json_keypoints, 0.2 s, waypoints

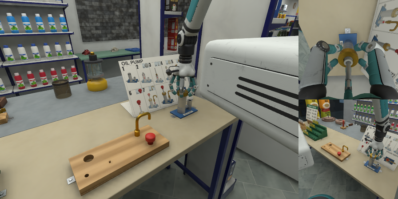R 616 -45 123, 0 0 -100, 77 -64 0, 61, tips 0 -38 146, 37 -12 146, 22 31 147, -22 32 146, -37 -12 146. Camera -13 351 420, 86 -30 -42, -33 -94 -1
{"arm": {"points": [615.9, -44.9, 243.1, 584.8, -19.5, 123.0, 647.1, -70.9, 123.1], "thumb": [0.0, -38.1, 146.0], "index": [36.5, -12.0, 146.3], "middle": [22.4, 31.1, 146.8], "ring": [-22.5, 31.5, 146.4], "little": [-36.7, -11.8, 146.3]}}

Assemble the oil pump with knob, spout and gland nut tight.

{"arm": {"points": [616.4, -45.0, 242.8, 577.3, -35.9, 122.8, 655.7, -54.8, 122.9], "thumb": [0.0, -38.4, 146.1], "index": [36.8, -12.0, 146.4], "middle": [22.8, 31.4, 147.0], "ring": [-22.5, 31.7, 146.4], "little": [-36.3, -11.9, 146.3]}}
